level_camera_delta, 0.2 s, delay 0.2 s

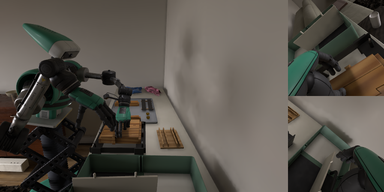R -163 269 528, -1 100 0, 100 1 3, 96, tips 15 -12 123, 21 106 124, 4 106 125, -13 107 122, -28 104 102. L -124 457 806, -3 100 -1, 2 1 100, 36, tips 15 -21 124, 24 -72 125, 6 -72 125, -10 -43 56, -22 -42 51. Base. Camera 566, 0 30 95, 100 0 0

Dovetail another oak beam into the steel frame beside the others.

R500500500t500500500i500500500r500500500 L500474519500479500505t500503500i500499500m500499500r500502502l500501501 B500500500
